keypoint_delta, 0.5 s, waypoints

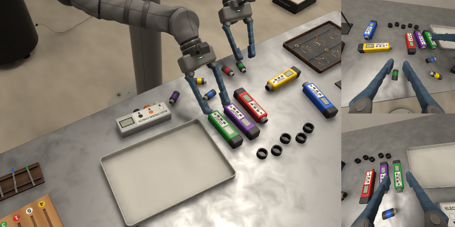R 131 691 585, 40 64 -65, -85 0 -52, 49. L 247 693 802, 25 64 -73, -95 0 -32, 28. Camera 1566, 0 78 62, 100 0 0

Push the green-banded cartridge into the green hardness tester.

R504536492501500501501501500 L496537518488500495514500504
